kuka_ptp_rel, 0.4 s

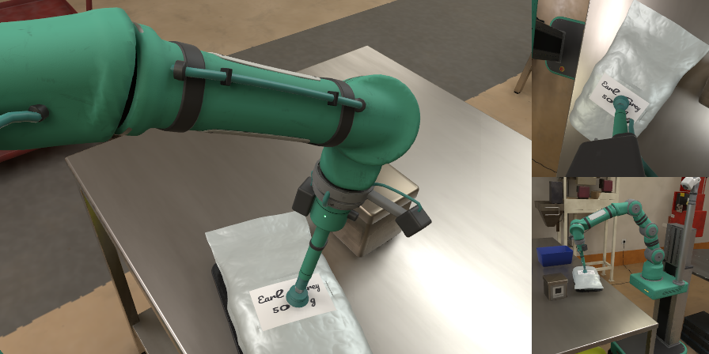R joints 8 21 11 83 -26 90 -150, 569 -70 959, -19 3 -98, 89 42 -16, 40. Torso joints 505. Camera 317 -328 1543, 43 58 -69, 81 -58 2

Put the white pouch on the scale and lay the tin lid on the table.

PTP_REL {A1 0.72, A2 -2.09, A3 -1.21, A4 -0.23, A5 1.43, A6 0.93, A7 -1.35}
